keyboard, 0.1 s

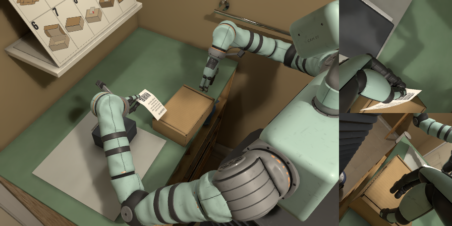R 170 748 747, 0 100 0, -56 0 -83, 31, tips 13 18 105, 18 61 105, 4 61 105. L -93 716 647, 55 18 81, 24 -97 6, 0, tips 12 -33 104, 18 -41 105, 3 -43 105. Base. Camera 1695, 2 77 63, 100 -3 0

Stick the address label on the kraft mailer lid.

L> d19 f1 w7 i1 e1 j1
